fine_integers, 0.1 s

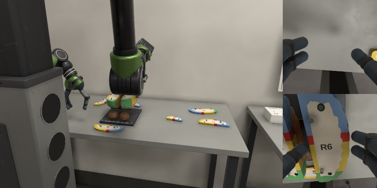R 479 -137 124, 0 -1 -100, 0 -100 1, 61, tips 0 -40 145, 12 38 147, -12 38 147. L 365 99 83, 0 0 -100, 0 -100 0, 62, tips 0 40 145, 12 -39 146, -12 -39 147. Base. Camera -474 -390 452, 93 19 -32, 20 -98 0
47934,-13693,12356,31280,50,-44,6112,0,-3982,14508,1152,3837,14673,-1151,3842,14699,36464,9936,8254,31399,-39,-42,6173,0,3990,14542,1152,-3882,14634,-1151,-3902,14654,0,0,0

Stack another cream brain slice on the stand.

47935,-13726,12395,31278,51,-46,6550,0,-4167,14507,1151,4099,14671,-1152,4104,14697,36467,9934,8252,31401,-40,-44,6162,0,4019,14543,1151,-3844,14676,-1152,-3882,14696,-13,-5,0
